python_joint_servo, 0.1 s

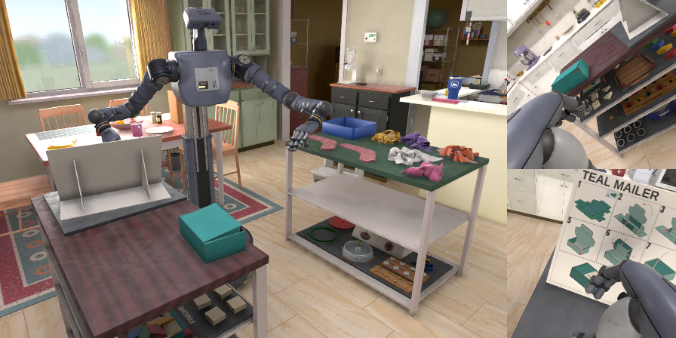R joints -49 19 62 117 93 -73 -30, 208 -460 971, 11 41 -91, 99 -6 10, 50, tips 15 14 124, 24 79 125, 7 80 125, -10 40 66, -22 39 59. L joints 47 36 -35 63 97 -76 -73, 610 231 982, 6 -25 -97, -23 94 -26, 96, tips 15 11 123, 21 -104 125, 4 -104 126, -12 -105 122, -27 -100 105. Torso joints 811. Base. Camera 1918 -686 1468, -83 43 -34, 47 88 -2
right.servo_j([-0.862, 0.331, 1.079, 2.042, 1.628, -1.276, -0.525])
right.gripper.move(0.050)
right.move_thumb(0.015, 0.014, 0.124)
right.move_index(0.024, 0.079, 0.125)
right.move_middle(0.007, 0.080, 0.125)
right.move_ring(-0.010, 0.040, 0.066)
right.move_little(-0.022, 0.039, 0.059)
left.servo_j([0.814, 0.629, -0.606, 1.092, 1.701, -1.326, -1.276])
left.gripper.move(0.096)
left.move_thumb(0.015, 0.011, 0.123)
left.move_index(0.021, -0.104, 0.125)
left.move_middle(0.004, -0.104, 0.126)
left.move_ring(-0.012, -0.105, 0.122)
left.move_little(-0.027, -0.100, 0.105)
torso.move(0.811)
base.move(0.000, 0.000, 0.000)

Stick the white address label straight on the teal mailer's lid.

right.servo_j([-0.841, 0.307, 1.176, 1.887, 1.741, -1.309, -0.780])
right.move_thumb(0.014, 0.015, 0.124)
right.move_index(0.024, 0.080, 0.125)
right.move_middle(0.006, 0.080, 0.125)
right.move_little(-0.021, 0.039, 0.060)
left.servo_j([0.814, 0.628, -0.607, 1.090, 1.700, -1.325, -1.278])
left.move_thumb(0.016, 0.010, 0.124)
left.move_middle(0.004, -0.105, 0.126)
left.move_ring(-0.012, -0.104, 0.122)
left.move_little(-0.028, -0.103, 0.103)
